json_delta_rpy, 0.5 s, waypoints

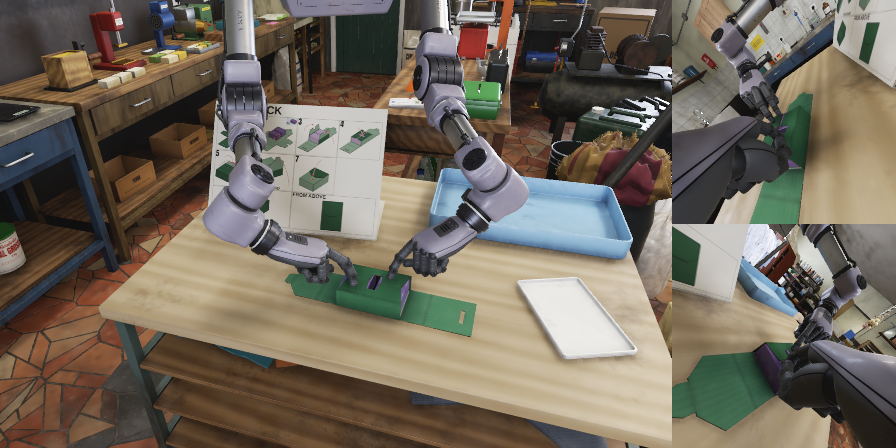R 538 -163 900, 17 20 -96, 4 98 21, 18, tips 33 78 95, 26 110 121, 5 112 125, -11 37 59, -27 36 55. L 558 39 899, 7 -15 -99, 1 99 -15, 0, tips 33 -79 95, 27 -111 121, 5 -40 64, -11 -38 59, -27 -36 55. Base. Camera 1217 -285 1467, -83 19 -53, 23 97 -1

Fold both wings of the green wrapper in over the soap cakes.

{"right": {"position": {"x": -15.5, "y": 7.7, "z": -8.8}, "rotation": {"roll": -0.2, "pitch": 0.0, "yaw": 0.1}, "grip": 0.16, "thumb": {"thumb_x": 0.0, "thumb_y": -0.1, "thumb_z": 0.1}, "index": {"index_x": -0.2, "index_y": -0.1, "index_z": -0.1}, "middle": {"middle_x": 0.0, "middle_y": -5.0, "middle_z": -1.7}, "ring": {"ring_x": 0.2, "ring_y": 0.0, "ring_z": -0.1}, "little": {"little_x": 0.3, "little_y": 0.1, "little_z": -0.1}}, "left": {"position": {"x": 0.3, "y": 1.5, "z": -2.6}, "rotation": {"roll": 0.3, "pitch": 0.0, "yaw": 0.1}, "thumb": {"thumb_x": 0.6, "thumb_y": -0.4, "thumb_z": 0.3}, "index": {"index_x": 0.1, "index_y": 3.5, "index_z": 1.7}, "middle": {"middle_x": 0.0, "middle_y": 0.0, "middle_z": -0.1}, "ring": {"ring_x": 0.2, "ring_y": 0.0, "ring_z": -0.1}, "little": {"little_x": 0.0, "little_y": 0.0, "little_z": -0.1}}, "base": {"forward": 0.0, "left": 0.1, "turn_left": 0.0}}
